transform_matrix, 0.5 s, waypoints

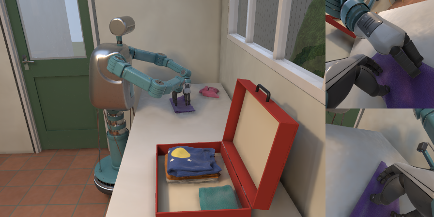R 457 -36 23, 0 0 -100, -5 100 0, 43, tips 15 18 124, 21 76 125, 4 77 125. L 541 -32 23, 0 0 -100, -5 100 0, 44, tips 15 -17 124, 21 -76 126, 4 -76 126. Base. Camera 309 -1892 749, 3 92 -38, 100 -5 -5
right matrix: -0.999 -0.047 0.002 0.457 -0.047 0.999 -0.003 -0.036 -0.002 -0.003 -1.000 0.023; gripper: 0.043; thumb: 0.015 0.018 0.124; index: 0.021 0.076 0.125; middle: 0.004 0.077 0.125
left matrix: -0.999 -0.047 0.002 0.541 -0.047 0.999 -0.001 -0.032 -0.002 -0.001 -1.000 0.023; gripper: 0.044; thumb: 0.015 -0.017 0.124; index: 0.021 -0.076 0.126; middle: 0.004 -0.076 0.126
base: 0.000 0.000 0.000

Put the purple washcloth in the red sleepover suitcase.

right matrix: -0.999 -0.047 0.003 0.457 -0.047 0.999 -0.003 -0.037 -0.003 -0.003 -1.000 0.016; gripper: 0.039; thumb: 0.015 0.023 0.124; index: 0.021 0.072 0.125; middle: 0.004 0.074 0.125
left matrix: -0.999 -0.049 0.003 0.541 -0.049 0.999 0.000 -0.032 -0.003 -0.001 -1.000 0.015; gripper: 0.039; thumb: 0.015 -0.023 0.123; index: 0.021 -0.072 0.125; middle: 0.004 -0.074 0.125
